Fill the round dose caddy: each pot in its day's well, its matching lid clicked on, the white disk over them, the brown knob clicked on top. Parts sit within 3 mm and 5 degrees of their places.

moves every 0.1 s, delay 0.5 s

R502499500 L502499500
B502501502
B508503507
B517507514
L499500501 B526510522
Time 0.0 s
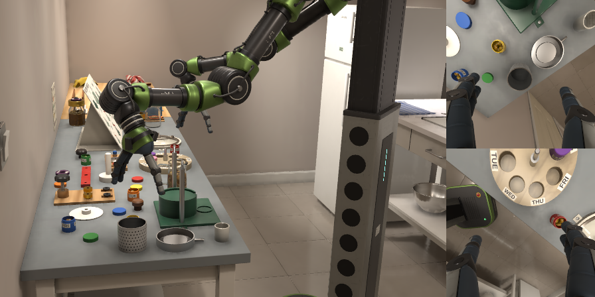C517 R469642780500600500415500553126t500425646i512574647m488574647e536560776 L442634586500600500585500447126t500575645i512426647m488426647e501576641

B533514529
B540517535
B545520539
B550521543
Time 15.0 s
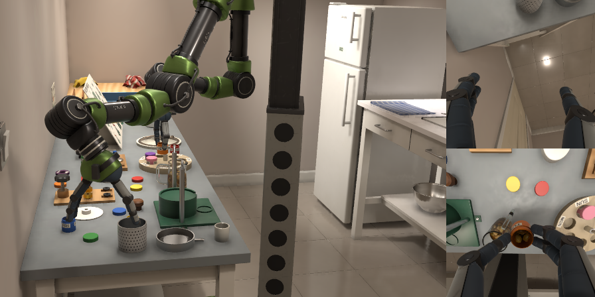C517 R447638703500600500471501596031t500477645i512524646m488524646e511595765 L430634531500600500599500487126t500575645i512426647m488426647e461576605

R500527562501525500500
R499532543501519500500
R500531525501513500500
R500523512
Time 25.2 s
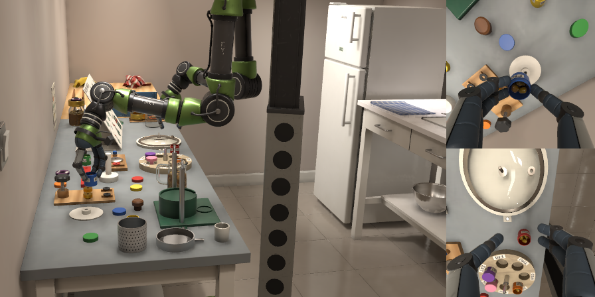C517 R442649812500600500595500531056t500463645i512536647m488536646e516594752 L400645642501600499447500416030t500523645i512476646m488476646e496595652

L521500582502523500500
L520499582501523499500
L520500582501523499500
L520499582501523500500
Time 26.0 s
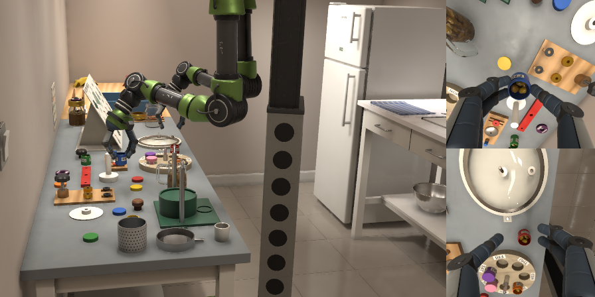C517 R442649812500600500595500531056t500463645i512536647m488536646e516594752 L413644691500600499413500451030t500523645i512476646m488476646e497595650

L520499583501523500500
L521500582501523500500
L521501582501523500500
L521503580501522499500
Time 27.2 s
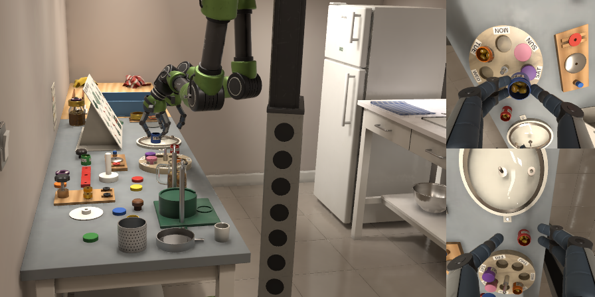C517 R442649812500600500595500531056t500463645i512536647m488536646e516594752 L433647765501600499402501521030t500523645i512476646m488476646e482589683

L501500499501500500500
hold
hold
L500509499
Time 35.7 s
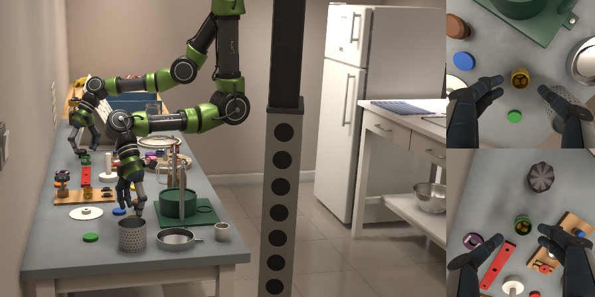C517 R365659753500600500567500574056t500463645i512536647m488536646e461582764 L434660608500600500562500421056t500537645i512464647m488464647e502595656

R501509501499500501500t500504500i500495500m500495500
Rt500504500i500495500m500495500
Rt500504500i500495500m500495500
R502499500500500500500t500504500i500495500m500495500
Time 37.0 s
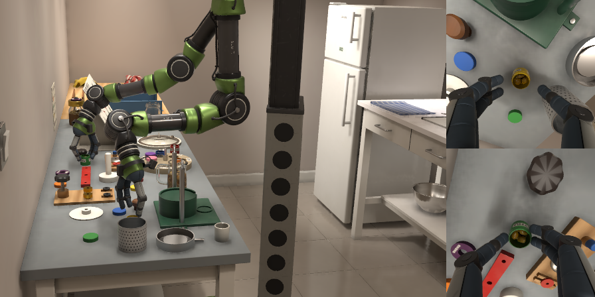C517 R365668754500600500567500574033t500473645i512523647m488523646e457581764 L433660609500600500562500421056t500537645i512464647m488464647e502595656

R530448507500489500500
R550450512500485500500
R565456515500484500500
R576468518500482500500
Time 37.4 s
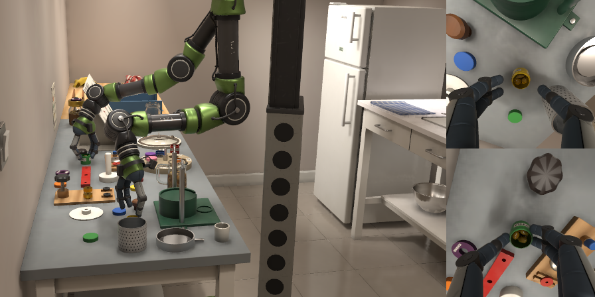C517 R365665754500600500566500575031t500475645i512523646m488523646e459581764 L433660609500600500562500421056t500537645i512464647m488464647e502595656

R581478518500482499500
R584487519500482499500
R585492519500482499500
R586496520500482499500
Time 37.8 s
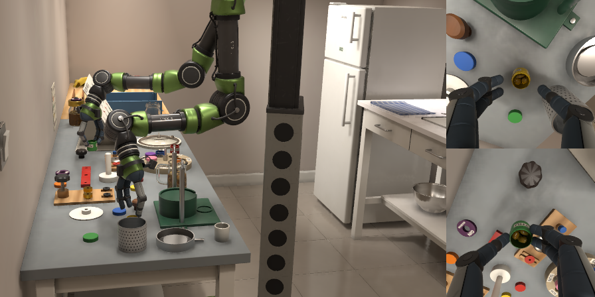C517 R376650756499600500555501584031t500475645i512523646m488523646e473588765 L433660609500600500562500421056t500537645i512464647m488464647e502595656

R586498520500482499500
R586500519500482499500
R585503519500482499500
R582507518500482499500
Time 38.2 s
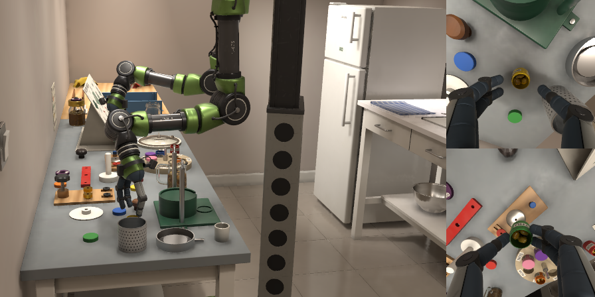C517 R398645761499600500540501592031t500475645i512523646m488523646e489593765 L434660609500600500562500421056t500537645i512464647m488464647e502595656

R576513516500483499500
R557520512500487499500
R536525507500491499500
R517520503
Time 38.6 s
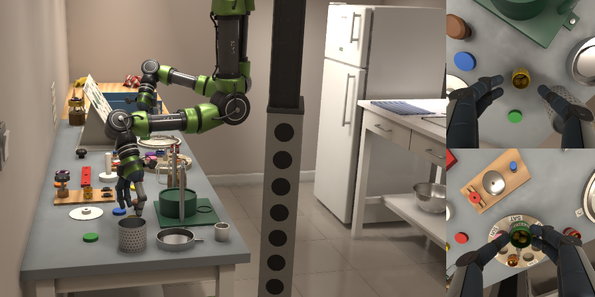C517 R425644766499600500522500598031t500475645i512523646m488523646e510595762 L434660609500600500562500421056t500537645i512464647m488464647e502595656

hold
R503505501
L501500500
hold
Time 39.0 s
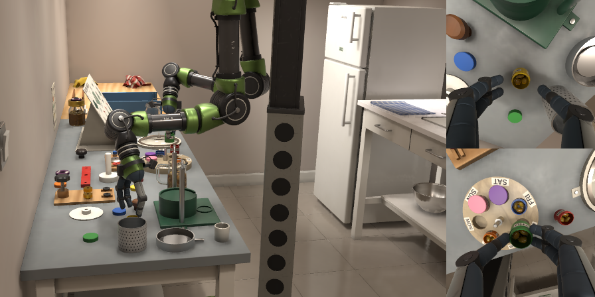C517 R448649770499600500505500600031t500475645i512523646m488523646e527593753 L434660609500600500562500421056t500537645i512464647m488464647e501595656

hold
R501510499
R500519499
R500525499
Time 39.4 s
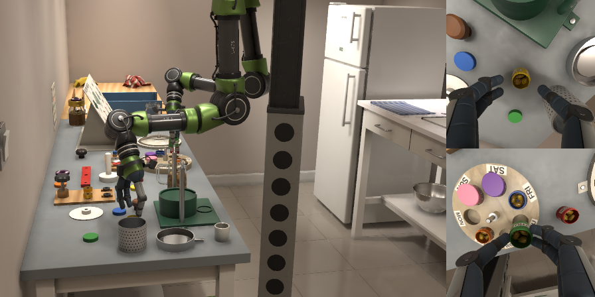C517 R449652771500600500503500600031t500475645i512523646m488523646e528592753 L433660609500600500562500421056t500537645i512464647m488464647e501595656

R499524500
R500517500
R500510500
hold
R501501500
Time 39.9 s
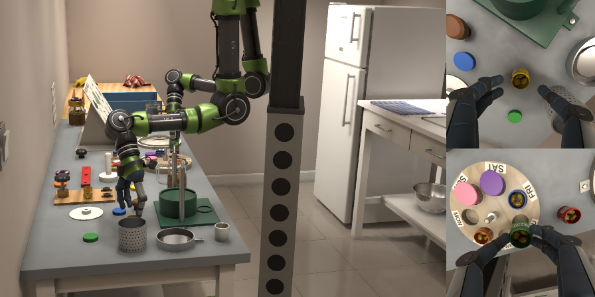C517 R449656770500600500503500600031t500475645i512523646m488523646e528592753 L434660608500600500562500421056t500537645i512464647m488464647e502595656

hold
hold
R501500500
R501502500
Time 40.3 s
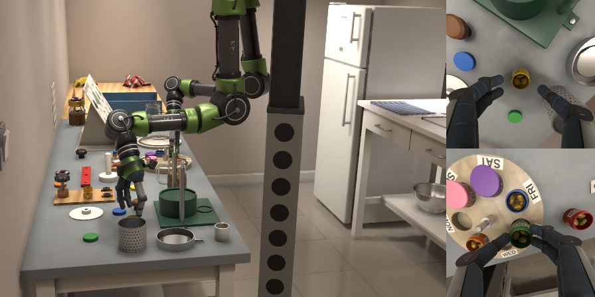C517 R449661770500600500503500600031t500475645i512523646m488523646e527593753 L434660609500600500562500421056t500537645i512464647m488464647e502595656

R501504500
R501505500
R501505500
R501506500
R501507500
R501508500
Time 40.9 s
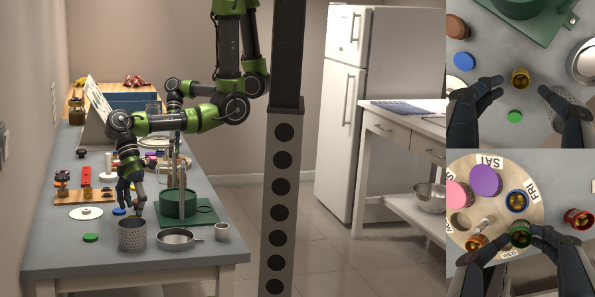C517 R449662770500600500503500600031t500475645i512523646m488523646e527593753 L434660609500600500562500421056t500537645i512464647m488464647e502595656

R500507501
R500506501
R501505500t500508498i500493498m500494498
Rt500499500i500499500m500499500
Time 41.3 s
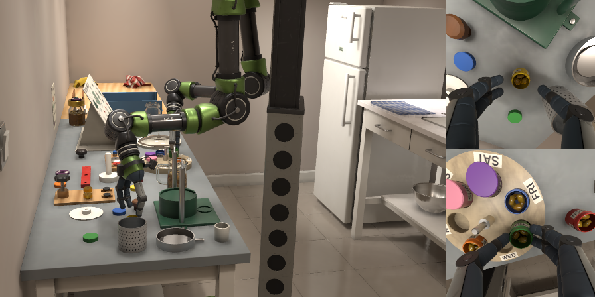C517 R449663770500600500503500600031t500475645i512523646m488523646e527593754 L434660608500600500562500421056t500537645i512464647m488464647e502595656

Rt500498500i500502500m500501500
R501500500t500498500i500503500m500503500
Rt500497500i500504500m500504500
Rt500496500i500506500m500506500
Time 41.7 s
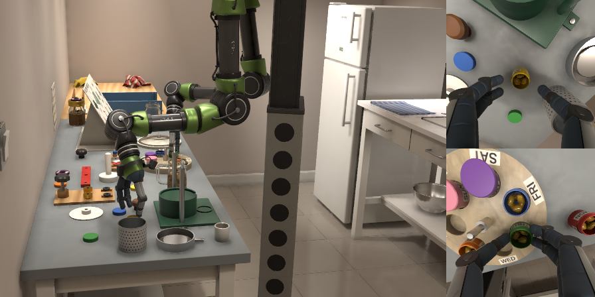C517 R449666770500600500503500600031t500475645i512523646m488523646e526593754 L434660608500600500562500421056t500537645i512464647m488464647e502595656

hold
hold
hold
hold
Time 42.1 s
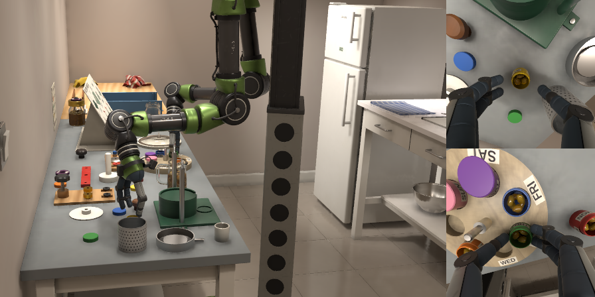C517 R449666770500600500503500600036t500472645i512525647m488525647e526593754 L434660608500600500562500421056t500537645i512464647m488464647e502595656

Rt500500501 L501509499t500496500i500504500m500504500
L502518499i500503500m500503500
L502523499t500497500i500503500m500503500
L502523499t500495500i500505500m500505500
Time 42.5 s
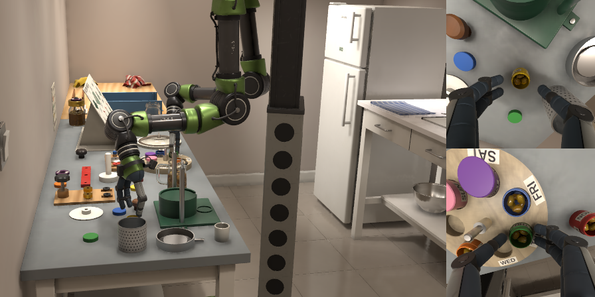C517 R449666770500600500503500600045t500469645i512530647m488530647e526593754 L434660608500600500562500421056t500537645i512464647m488464647e502595656

L501516500t500495500i500505500m500505500
L501509500t500495500i500505500m500505500
L501503500499500500500t500495500i500505500m500505500
Lt500495500i500505500m500505500
Lt500495500i500505500m500505500
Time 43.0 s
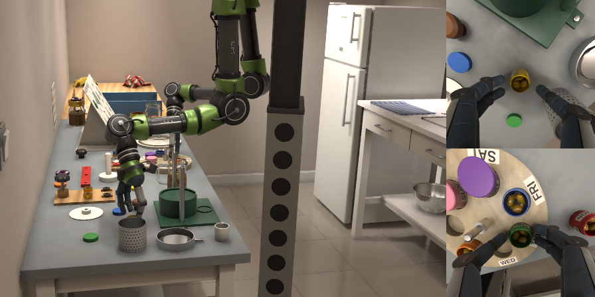C517 R449666770500600500503500600045t500468646i512530647m488530647e526593754 L434665608500600500562500421050t500534645i512467647m488467647e501595656

Lt500495500i500505500m500505500
Lt500498499i500502499m500502499
Lt500492497i500507498m500507498
Lt500486495i500511496m500511496
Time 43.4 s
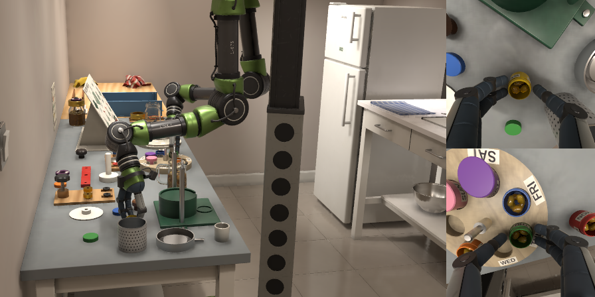C517 R449666770500600500503500600045t500469646i512530647m488530647e526593754 L434668608500600500562500421037t500527645i512473647m488473647e500595656

Lt500484494i500513496m500512496
R501498500 L501497500m500513496
R501487500500501500500 L501488501500502500500
R499474501500503500500t500496500i500504500m500504500 L500475503500506500500t500485496
R489459506500511500500t500494500i500505500m500506500 L498460513500514500500
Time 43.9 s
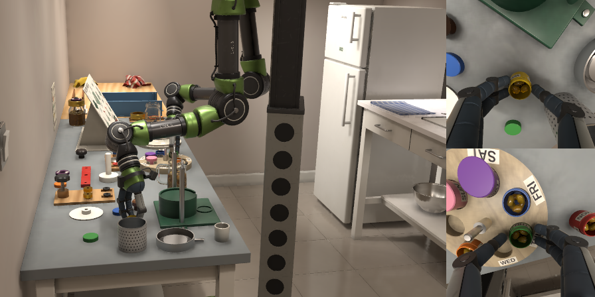C517 R449666770500600500503500600045t500469646i512530647m488530647e526593754 L434668608500600499562499421032t500525645i512475647m488476647e500595656

R478452515500520500500i500505500m500505500 L496450526501523500500
R469461532500528500500 L492451545501529500500
R469476551500533500500 L490458560500533500500
R480490567500535500500 L487470571500534500500
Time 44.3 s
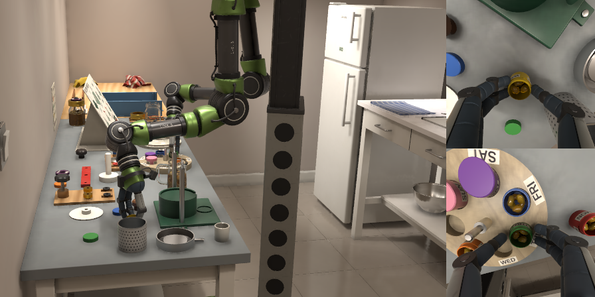C517 R449666770500600500503500600045t500469646i512530647m488530647e527593754 L434667608500600499562499421031t500524644i512476646m488476646e501595656

R495496578500535500500 L486480577500535500500
R510499582501535500500 L486488580501535500500
R519499584501535500500 L486494581501536500500
R524499584501535500500 L488497582502536500500
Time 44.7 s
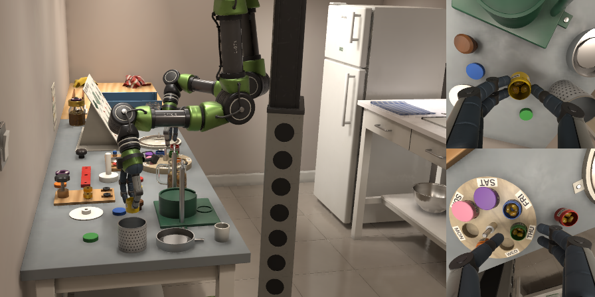C517 R442652776500600500524500597056t500463646i512535647m488535647e522594755 L432652617500600500541500409031t500524645i512476646m488476646e509594656

R525497584501536500500 L490499582502536500500
R524496584501536500500 L493500583502535500500
R523494584501535500500 L496500584501535500500
R521492584501535500500 L500500585501535500500
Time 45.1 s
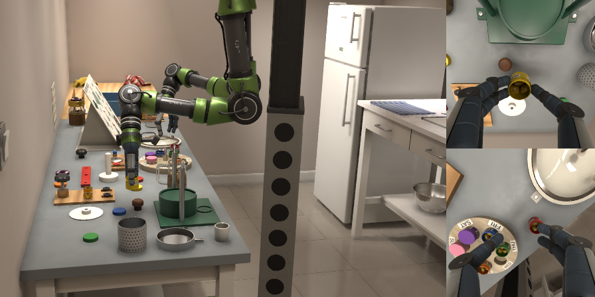C517 R441650799500600499558501582056t500463646i512536647m488536647e514595756 L428646640500600498505498400031t500524645i512476646m488476646e513593650

R520490584501535500500 L505500584501536500500
R518488584501535499500 L510499583502536500500
R516486584501535499500 L515499582502536500500
R515489582501534499500 L519499582502535499500
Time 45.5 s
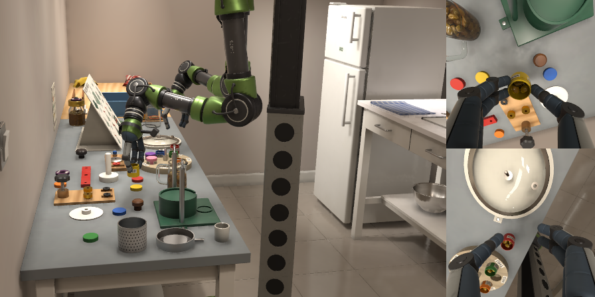C517 R448649825500600499584501554056t500463646i512536647m488536647e507595763 L426645665500600499467499405031t500524645i512476646m488476646e508594645

R513494576501532500500 L523499581501535499500
R511504559501526500500 L527498580501535499500
R507512540501520500500 L531498578501536500500
R504512521 L534498576501536500500
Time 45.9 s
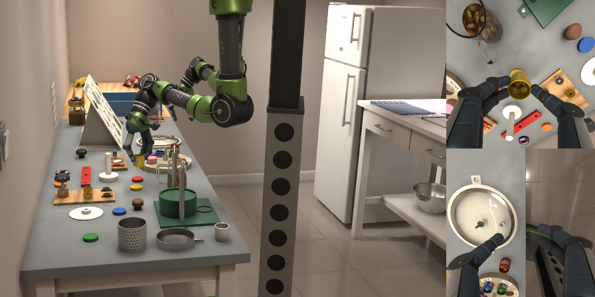C517 R455647851500600499598501519056t500463646i512536647m488536647e503594776 L428645691500600499434499424031t500524645i512476646m488476646e500595645

L535499575501536499500
L536500575502535499500
R501500499501501500500 L536503575502535499500
L535508572501534499500
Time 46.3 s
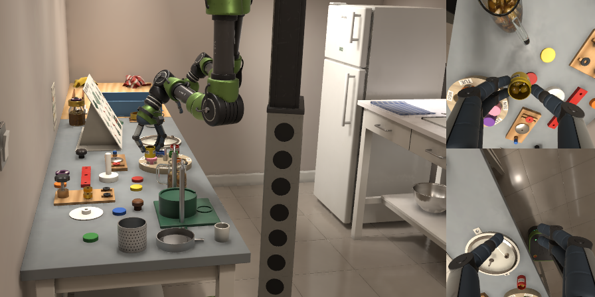C517 R459645872500600499599500489056t500463646i512536647m488536647e500591788 L434645713500600499414500450031t500524645i512476646m488476646e495595650

L531513566501532500500
L523519548501524500500
L515523529501516499500
L507519513
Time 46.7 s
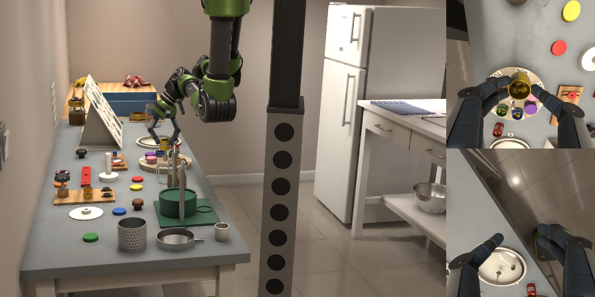C517 R460648878500600500598500479056t500463646i512536647m488536647e500590791 L446644739500600499400500490031t500524645i512476646m488476646e491595661

L503512504501504499500
hold
R501499499
hold
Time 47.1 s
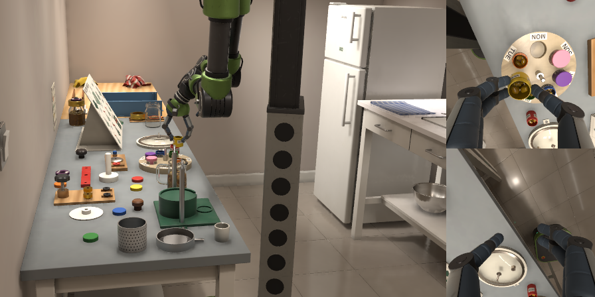C517 R460649878500600500598500479056t500463646i512536647m488536647e500590790 L456649758500600499402500522031t500524645i512476646m488476646e490593670

hold
L501509500
L500518500
L500524500
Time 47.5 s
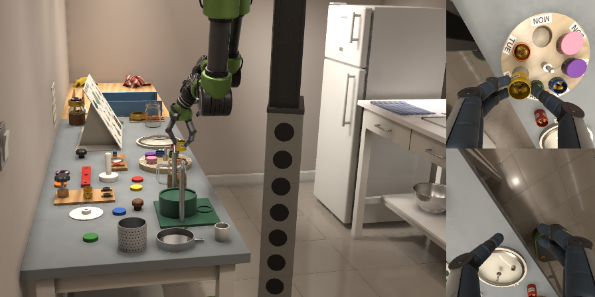C517 R460649877500600500598500479056t500463646i512536647m488536647e500591790 L457653760501600499404501527031t500524645i512476646m488476646e490593671

L500524500
L500517499
hold
hold
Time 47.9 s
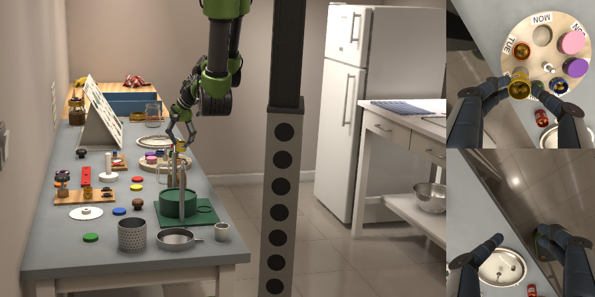C517 R460649878500600500598500479056t500463646i512536647m488536647e500590790 L457654760501600500404501527031t500524645i512476646m488476646e490593671

hold
hold
hold
hold
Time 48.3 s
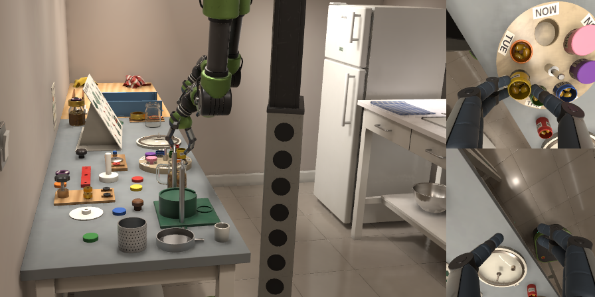C517 R460649878500600500598500479056t500463646i512536647m488536647e500590790 L457661760501600499404501527031t500524645i512476646m488476646e490593672

hold
hold
L501499498
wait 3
L501500499
L501501499
L502503500
L502504500
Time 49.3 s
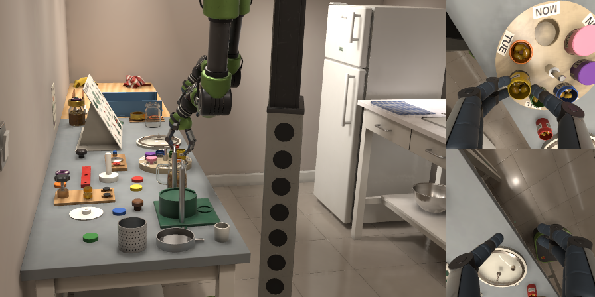C517 R460649878500600500598500479056t500463646i512536647m488536647e500590790 L457661760501600500404501527031t500524645i512476646m488476646e490593671

L501505500
L501505499
L501506499
L501507498
L501507499
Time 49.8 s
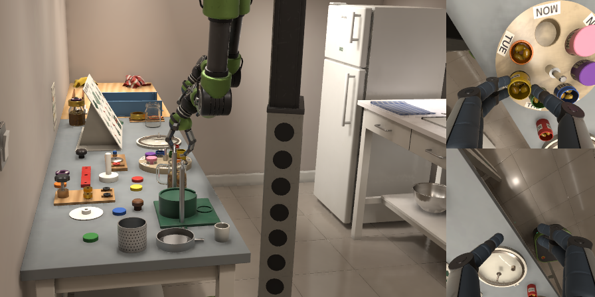C517 R460649878500600500598500479056t500463646i512536647m488536647e500590790 L457662760501600500404501527031t500524645i512476646m488476646e490593672

L501506499
L501505499t500489497i500510498m500509498
L501504499t500496499i500503499m500503499
Lt500501500i500499500m500499500
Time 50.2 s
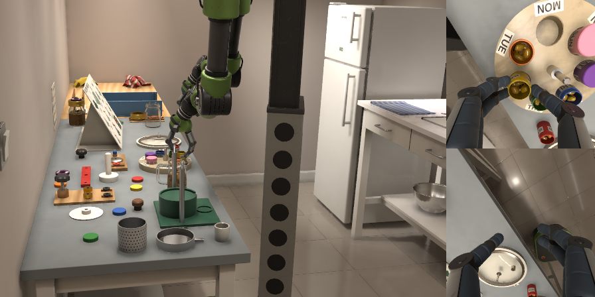C517 R460649878500600500598500479056t500463646i512536647m488536647e500590790 L457664760501600499404501527031t500524645i512476646m488476646e490593672

Lt500502500i500498500m500498500
Lt500503500i500497500m500497500
Lt500504500i500496500m500496500
Lt500505500i500496500m500496500
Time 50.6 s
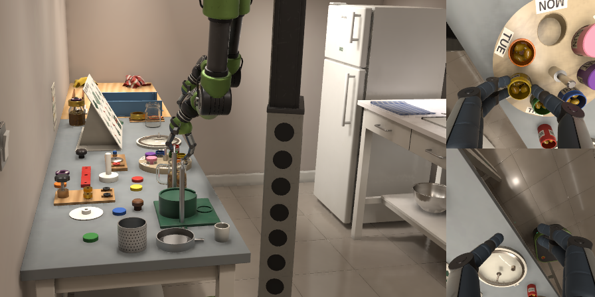C517 R460649878500600500598500479056t500463646i512536647m488536647e500590790 L457666760501600500404501527032t500524645i512475647m488476646e490593672

hold
Li500499500
hold
hold
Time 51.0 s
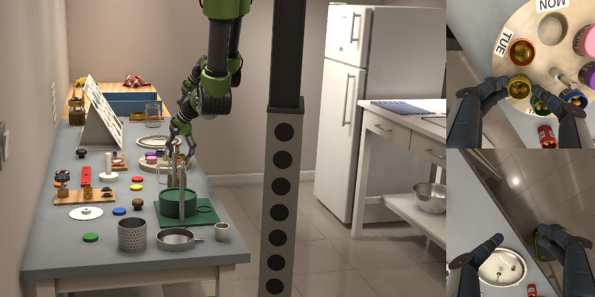C517 R460649878500600500598500479056t500463646i512536647m488536647e500590790 L457666760501600500404501527038t500528645i512472647m488473647e490593673

hold
R499499488500495500500 L501488499
R498499475500489500500 L500475498t500505500i500496500m500495500
R495500456500481500500 L495457495500499501500t500507500i500493500m500493500
R493500441501474500500 L488445489500498501500i500494500
R492501429500469500500 L475443479500497501500
R492501423500466500500 L462448469500497500500
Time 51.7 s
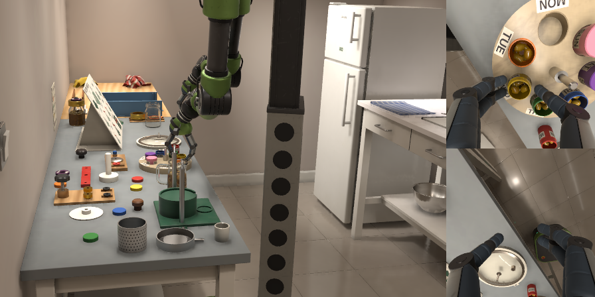C517 R460649878500600500598500479056t500463646i512536647m488536647e500590790 L457667760501600500404501527045t500531645i512470647m488470647e490593673

R491501420500465500500 L450459461500496500500
R491501419500464500500 L442470456
R491502419499464500500 L439481454500496500500
R491503419499464500500 L437488452
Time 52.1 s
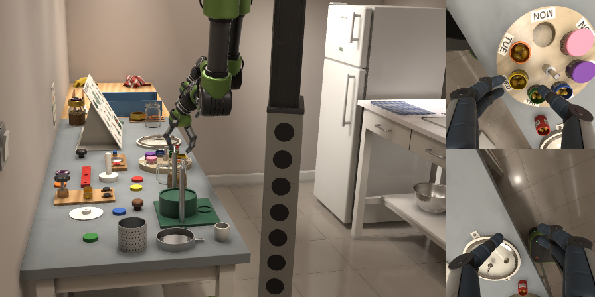C517 R458649865500600500600500499056t500463646i512536647m488536647e502593780 L455654759500600500403500526056t500537645i512464647m488464647e490594669

R491505419499464500500 L436494451500496501500
R491507420499464501500 L435497451500497501500
R492512424499466501500 L435498450500496501500
R493517431499468501500 L435499450500496501500
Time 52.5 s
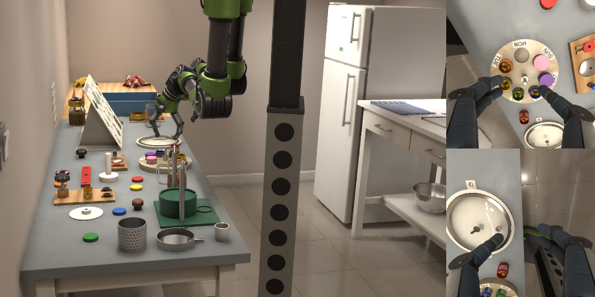C517 R454650844500600501595499531056t500463646i512536647m488536647e505595769 L442642750501600500403501523058t500538645i512464647m488463647e489594665

R495521448499474500500 L435499450500496501500
R497523466499481500500 L436500451
R499518482 L435500451499497501500
L435501451499496501500
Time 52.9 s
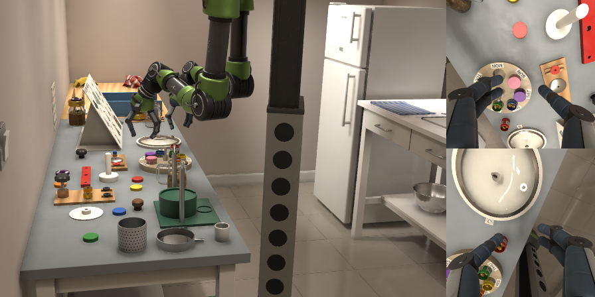C517 R450651816500600501573499568056t500463646i512536647m488536647e513595755 L419639734501600500402501519058t500538645i512464647m488463647e486594662

L435503451
L436507451500496501500
L438514452500496501500
L440523454500496501500
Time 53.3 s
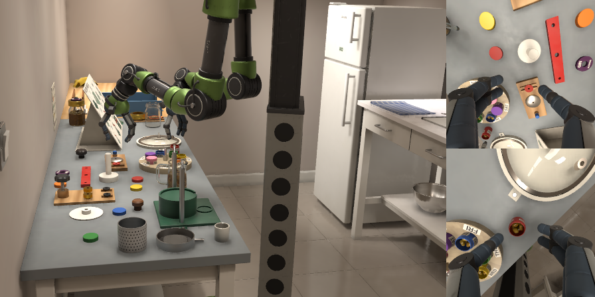C517 R447657801500600501553499585056t500463646i512536647m488536647e516594753 L400639721501600501401501515058t500538645i512464647m488463647e482594662

L449534460500497501500
L459543468500497502500
L474544479
L486538488
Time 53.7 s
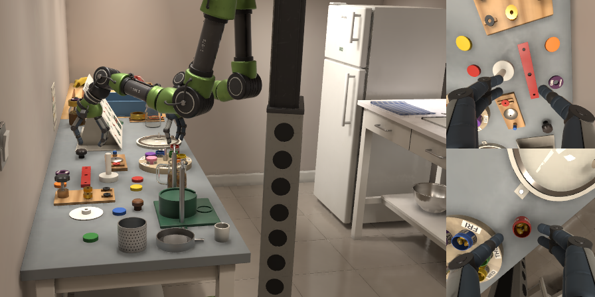C517 R447660799500600500550500587056t500463646i512536647m488536647e517594753 L379640707501600500401501512058t500538645i512464647m488463647e472592664

L495525495500499501500
hold
hold
Lt500502501
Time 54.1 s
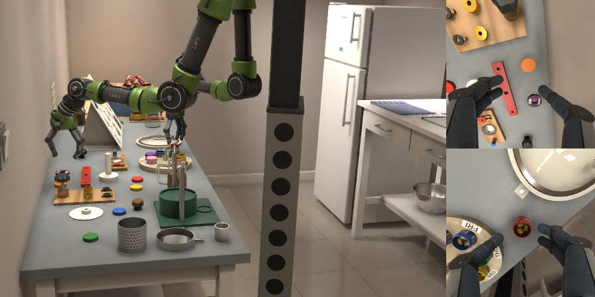C517 R447660799500600500550500587056t500463646i512536647m488536647e517594753 L360651694501600500400501508058t500538645i512464647m488463647e458587664

hold
hold
hold
hold
